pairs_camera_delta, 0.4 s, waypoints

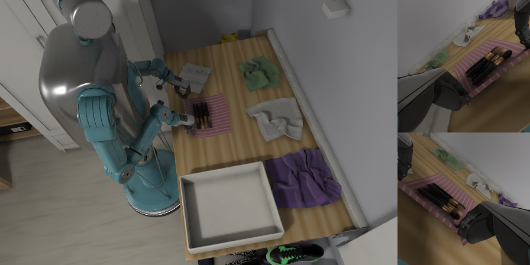R -54 -21 1311, 2 46 89, 99 -14 4, 0, tips 14 45 122, 21 54 125, 4 54 124. L -82 -188 1423, 5 62 78, -99 13 -4, 0, tips 17 -45 122, 17 -58 125, 5 -51 123. Base. Camera 1915, -11 -54 -84

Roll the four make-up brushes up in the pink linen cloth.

R: position x=+17 y=-7 z=-15 rotation rx=-1.0 ry=-3.6 rz=+2.4 thumb thumb_x=+5 thumb_y=+24 thumb_z=-13 index index_x=-2 index_y=-18 index_z=-9 middle middle_x=+1 middle_y=-9 middle_z=-5 | L: position x=+16 y=-13 z=-11 rotation rx=-0.3 ry=-3.7 rz=+2.1 thumb thumb_x=+2 thumb_y=-24 thumb_z=-13 index index_x=+3 index_y=+20 index_z=-9 middle middle_x=+0 middle_y=+5 middle_z=-3 | base forward=+0 left=+0 turn_left=+0.0
